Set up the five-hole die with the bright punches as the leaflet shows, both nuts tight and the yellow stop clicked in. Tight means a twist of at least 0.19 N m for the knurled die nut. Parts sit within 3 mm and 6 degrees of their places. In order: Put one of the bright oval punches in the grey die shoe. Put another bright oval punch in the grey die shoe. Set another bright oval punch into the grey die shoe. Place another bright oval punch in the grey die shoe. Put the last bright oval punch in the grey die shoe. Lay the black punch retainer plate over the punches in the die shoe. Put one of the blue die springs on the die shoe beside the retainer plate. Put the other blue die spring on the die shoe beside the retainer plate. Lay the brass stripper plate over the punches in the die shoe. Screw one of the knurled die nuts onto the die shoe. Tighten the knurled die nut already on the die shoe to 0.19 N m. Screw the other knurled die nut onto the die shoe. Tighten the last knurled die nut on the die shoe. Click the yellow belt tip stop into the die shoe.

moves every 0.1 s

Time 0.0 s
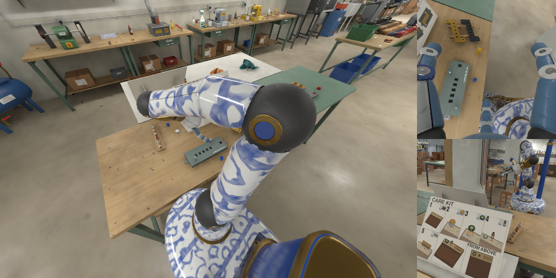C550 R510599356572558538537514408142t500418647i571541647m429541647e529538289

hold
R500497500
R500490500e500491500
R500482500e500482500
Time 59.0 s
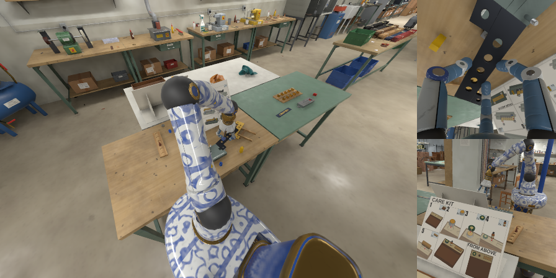C550 R529662392504598522432487572043t500465650i523513647m476513647e486553327

R447497467495508505500
R446501468491508504500
R448504469488507503500
R454510472488506502500
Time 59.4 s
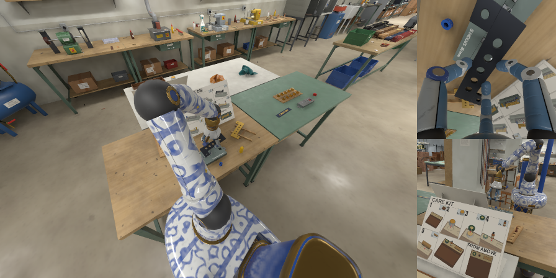C550 R507663379501599512441491580043t500465650i523513647m476513647e476550316

R461516477489505501500e475512497
R476520486493503501500e481514506
R489519494496501501500
R499512498
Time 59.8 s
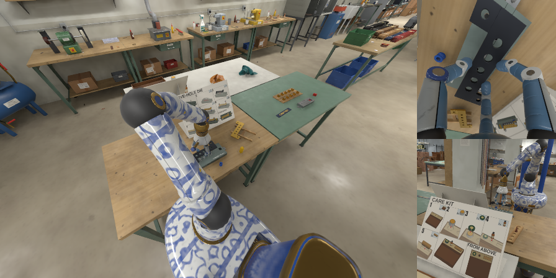C550 R496671371500600501445499584043t500465650i523513647m476513647e468555316

R501504500499500500500
hold
hold
hold
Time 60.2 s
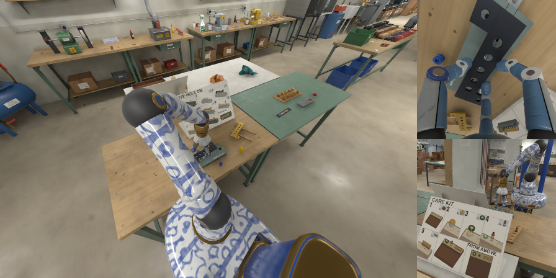C550 R496672371500600500445500584043t500465650i523513647m476513647e468556317

R500498500
R499500501499500499500
R499505503497500498500
R498508503497500498500
R499507502498500499500
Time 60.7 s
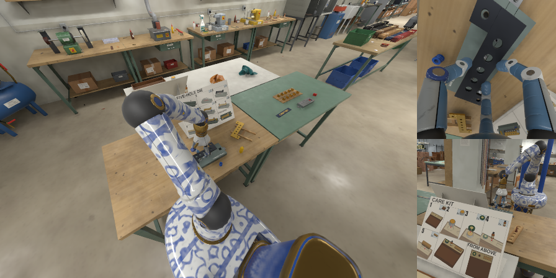C550 R496674372502600497445503584043t500465650i523513647m476513647e466558319

R500504500
hold
hold
hold
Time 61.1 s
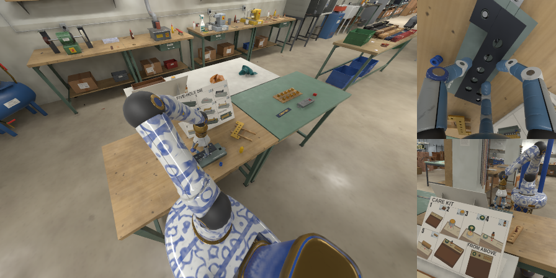C550 R496675372502600497445504584043t500465650i523513647m476513647e465559320

R500505500
R500511500
R500514500
R500514500
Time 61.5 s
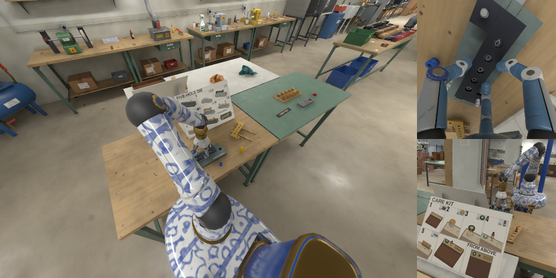C550 R496679372502600497445504584043t500465650i523513647m476513647e465561323

R500514500
R500512500
R500507499
hold
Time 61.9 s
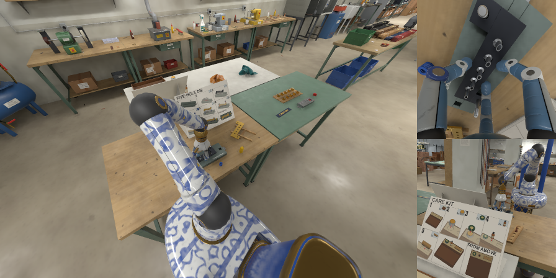C550 R496685372502600497445504584043t500465650i523513647m476513647e465564326

hold
hold
R500499500t500505499i500500499m501500500
Rt500499500i499500500m501500500
Ri501500500m499500500
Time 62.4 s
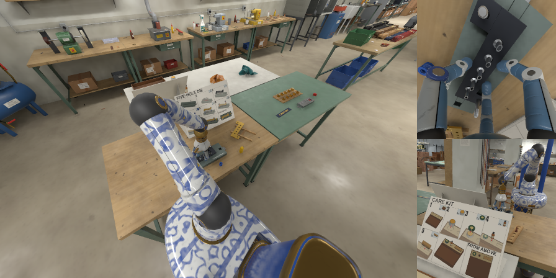C550 R495685372502600497445504584043t500465650i523514647m477514647e465563326

Rt500498500i502500500m498500500
Rt500497500i503501500m497501500
Rt500496500i503502500m496502500
Rt500495498i507504500m493504500
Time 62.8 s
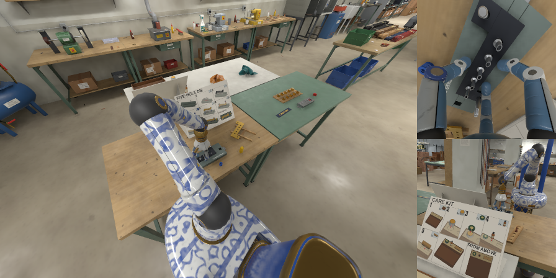C550 R495684372502600497445504584047t500463650i525514647m475514647e465563326

Rt500494497i510506500m489507500
Rt500494497i511506499m489507499
Rt500497498m494504499
Rm497502500
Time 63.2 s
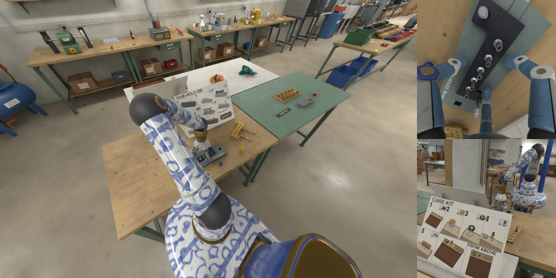C550 R495684372502600497445504584068t500456647i535520647m464521646e465563326

Rt500501500i501501500
Rt500501500
hold
hold
Rm501500500
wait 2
R500494500
R500485501
